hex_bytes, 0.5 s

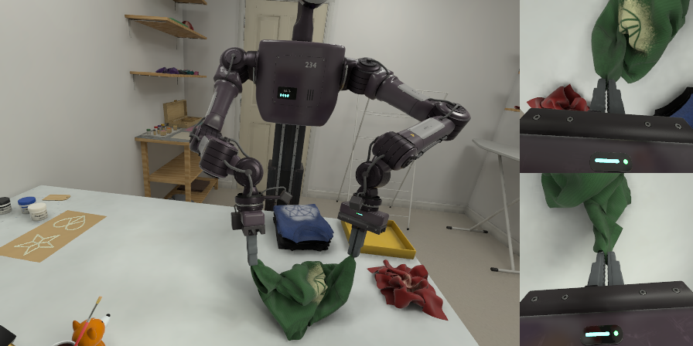R 12 407 523, 11 95 -28, 16 -29 -94, 4. L 279 414 588, -10 98 -17, -71 5 70, 3. Base. Camera 548, 2 34 94, 100 -7 0

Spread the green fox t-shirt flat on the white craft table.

4C77B646A61E75394CF32A6F7885259069DEB93F4B800800800
